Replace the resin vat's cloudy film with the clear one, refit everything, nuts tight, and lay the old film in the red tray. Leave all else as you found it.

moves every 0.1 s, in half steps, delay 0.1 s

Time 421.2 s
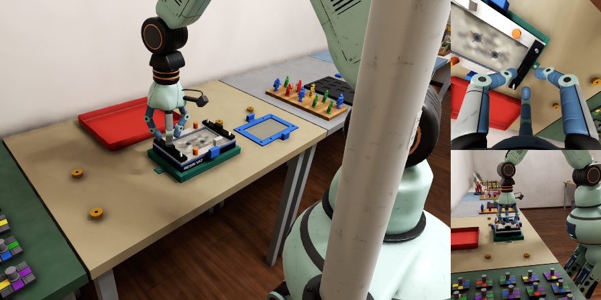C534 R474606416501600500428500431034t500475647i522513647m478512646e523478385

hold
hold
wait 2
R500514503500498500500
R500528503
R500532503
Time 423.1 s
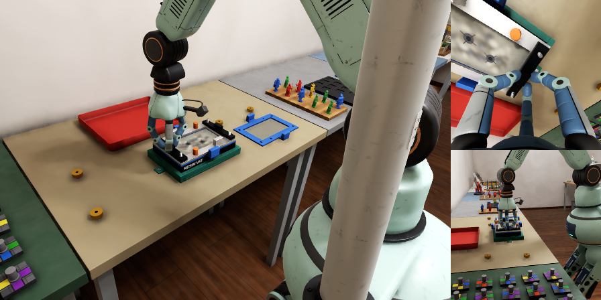C534 R474613416500600499428500430014t500483646i509510645m490510645e519481387

Rt500525485i479481481m519484484
Rt500525486m520484484
hold
hold
R500492500
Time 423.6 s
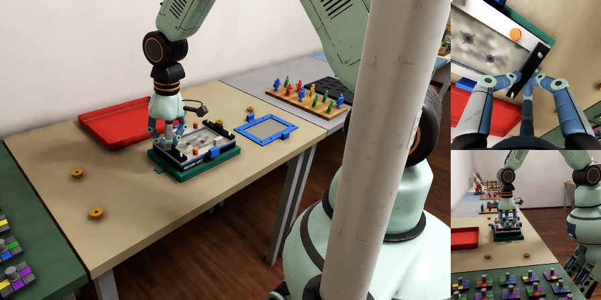C534 R474613416500600499428500430007t500484646i505508642m494508642e519481387

R500484500
R500478500
R500474500
R500470500
R500470500
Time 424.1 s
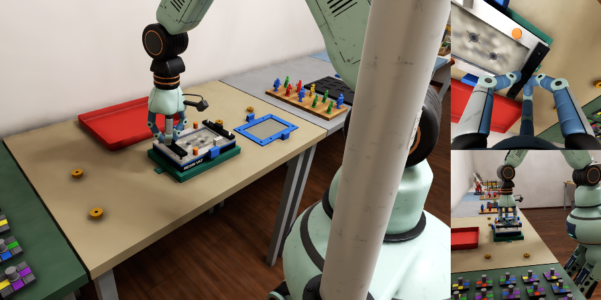C534 R474608416500600499428500430007t500484646i505508642m494508642e521479386

R500482500
R500494500
hold
hold
hold
R484500485
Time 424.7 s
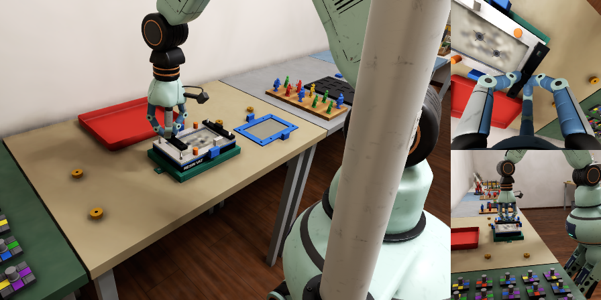C534 R474604416500600499428500430007t500484646i505508642m494508642e523477384

R466500468
R449500452500500497500
R437500438
R429500429
R426502429499500499500
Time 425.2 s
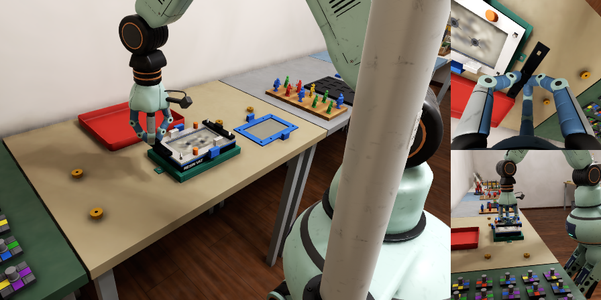C534 R463604406502600500428501430007t500484646i505508642m494508642e518479381

R426516429
R433532434
R449556452500500500500
R468574470
R485572486500500500500
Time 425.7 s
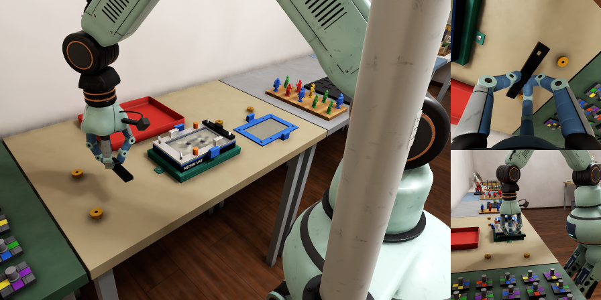C534 R445612389504600500429502430007t500484646i505508642m494508642e505488374

R497556497
R501540499500500500500
R500526500
R500512500
hold
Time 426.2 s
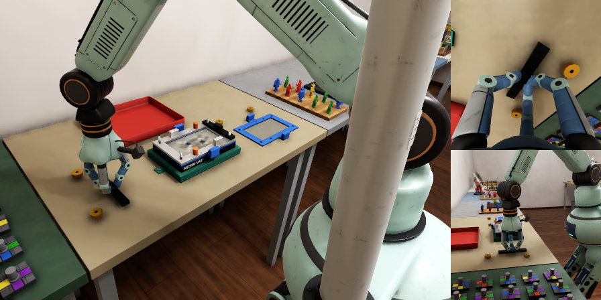C534 R443626387504600500429503430007t500484646i505508642m494508642e497497375

hold
Rt500513494i489491492m511491493
Rt500499500i499500500m501500500
Rt500498500i502501500m498501500
Rt500496500i503502500m497502500
Rt500494500i509504501m492503501
Rt500493500i511503503m490503503
